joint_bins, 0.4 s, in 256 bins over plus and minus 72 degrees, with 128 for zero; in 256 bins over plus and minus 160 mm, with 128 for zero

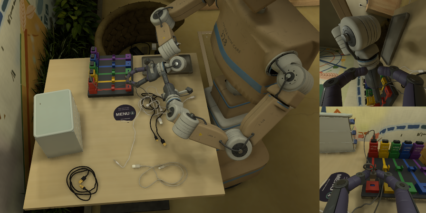R joints 60 15 -82 104 -40 -106 -141, 512 -129 89, 89 -25 -38, -27 -96 0, 8, tips 0 -12 145, 0 13 146. L joints 46 17 -36 89 -70 13 50, 373 -41 148, -14 -96 -23, -19 25 -95, 18, tips 0 18 130, 0 -17 131. Torso joints 397. Base. Camera 685 730 1124, -20 -53 -82, -94 34 1

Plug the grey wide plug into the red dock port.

129 128 124 126 128 129 132 0 128 128 128 128 128 128 128 128 128 128 128 128 128 36 128 128 128 128 128 128 128 128 128 128
